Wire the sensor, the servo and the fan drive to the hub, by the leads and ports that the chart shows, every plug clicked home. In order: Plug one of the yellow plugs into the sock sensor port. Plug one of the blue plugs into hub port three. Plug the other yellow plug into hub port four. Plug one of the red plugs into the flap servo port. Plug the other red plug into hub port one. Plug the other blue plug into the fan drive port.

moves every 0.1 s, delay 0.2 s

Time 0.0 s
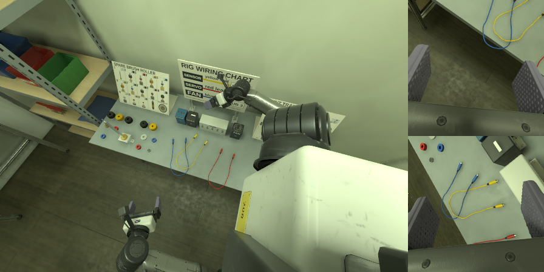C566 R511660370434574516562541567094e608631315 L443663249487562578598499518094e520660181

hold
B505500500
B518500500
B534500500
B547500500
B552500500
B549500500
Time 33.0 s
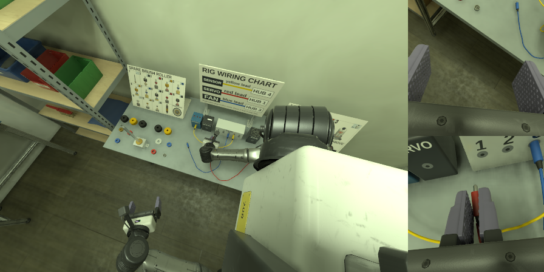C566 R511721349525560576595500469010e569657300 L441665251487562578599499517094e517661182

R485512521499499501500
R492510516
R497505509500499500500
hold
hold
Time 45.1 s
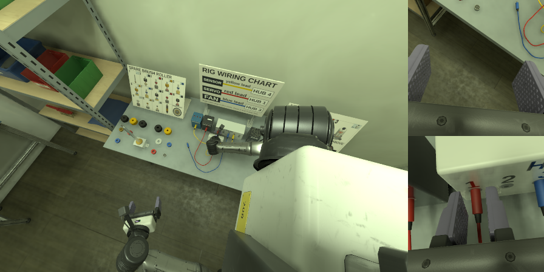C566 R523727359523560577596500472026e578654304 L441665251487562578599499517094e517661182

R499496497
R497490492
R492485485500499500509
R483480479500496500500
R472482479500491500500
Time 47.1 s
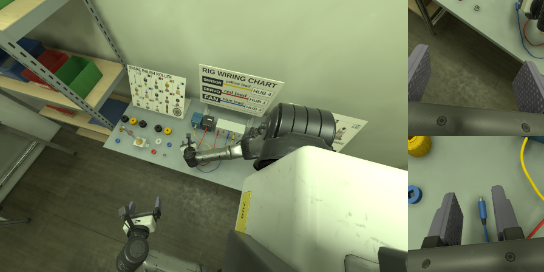C566 R472723341476560576595500530035e556659307 L441665251487562578599499517094e517661182

R500501500500500500488
R500506500
R500513500
R499520500
R499524500
R500521499
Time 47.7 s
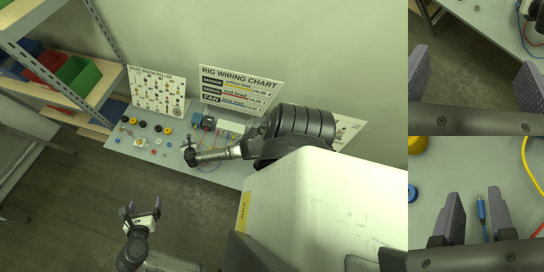C566 R472728341476560577595500530023e553659306 L441665251487562578599499517094e517661182

R500516499
R500513500
R500511500
R500507499
hold
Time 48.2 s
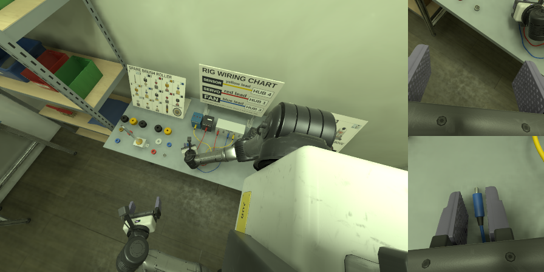C566 R471737341476560577595500530023e547660304 L441665251487562578599499517094e517661182

hold
R500500501499500500476
hold
hold
hold
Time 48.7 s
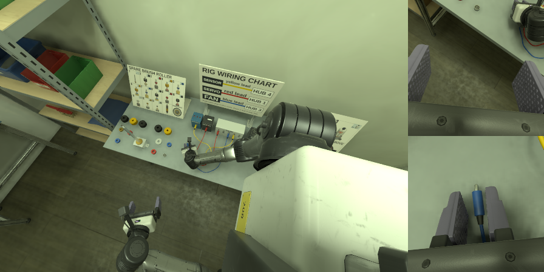C566 R471738341476560576595500530023e547660304 L441665251487562578599499517094e517661182

hold
hold
hold
hold
R504493500500501500500
R509485499500503500500
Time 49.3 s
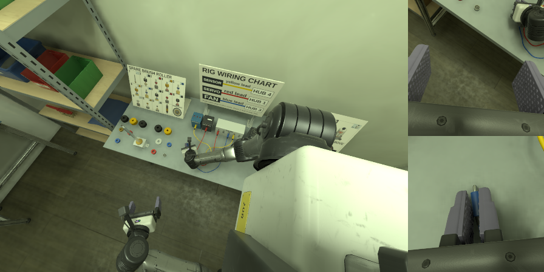C566 R471738341476560576595500530010e547660304 L441665251487562578599499517094e517661182

R516474500501506500500
R523467499501508500500e532498496
R534468499500509500500
R545475497500509500500
R551486497501509499500
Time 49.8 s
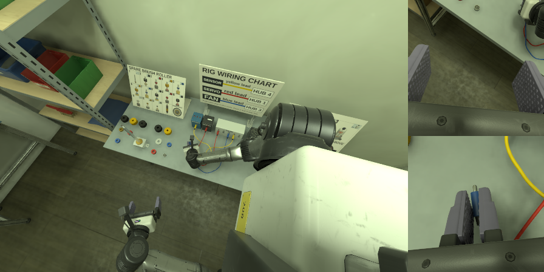C566 R479726340483560578598500522010e561659303 L440665251487562578599499517094e517661182

R554494496501509499500
R554499495501509500500
R554500495500509500500
R554500495500508500500
R554500495500508500500
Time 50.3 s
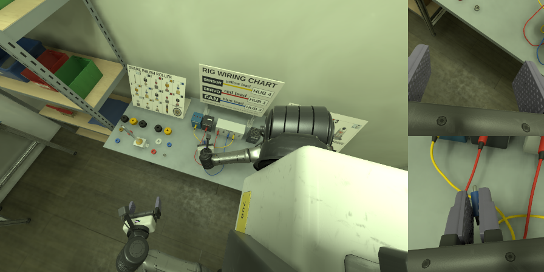C566 R506721338495560580600500506010e582653300 L441665251487562578599499517094e517661182

R555500495500508500500
R554501495500508500500
R554500495501508499500
R554500494501508499500
R554500494500508500500
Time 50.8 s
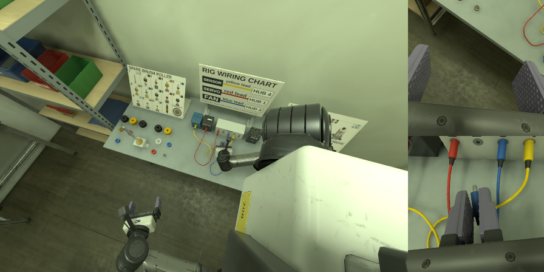C566 R535721335507560579600500491010e600644296 L441665251487562578599499517094e517661182

R553501495500508500500
R551503498500508500500
R548505500500507500500
R543508504500506500500
R536511508500504500500
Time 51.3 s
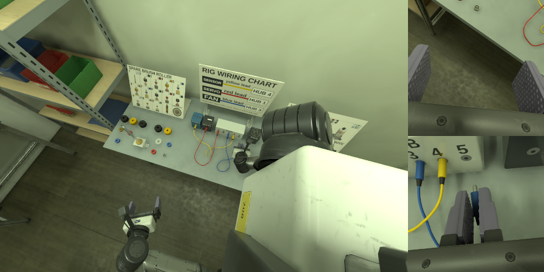C566 R563722333518560578597500477010e612634292 L441665251487562578599499517094e517661182

R527511509500503499500
R519509507
R509506504
R503502501
hold
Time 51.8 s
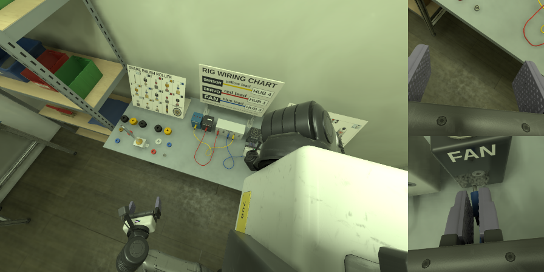C566 R578727337523560577596500471010e614632293 L441665251487562578599499517094e517661182

hold
R501500504500501500500
R502500507500502501500
R503500509500502500500
R503500508500501500500
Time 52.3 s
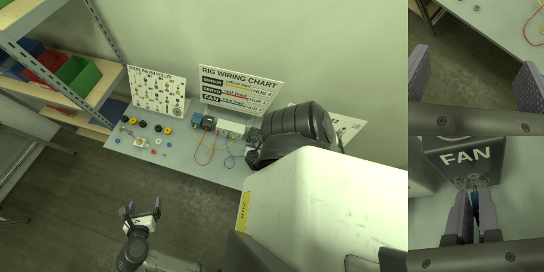C566 R579727338524560577596500471010e614632293 L441665251487562578599499517094e517661182

R503499509
R503498511
R504497514
R505497515
R504498511
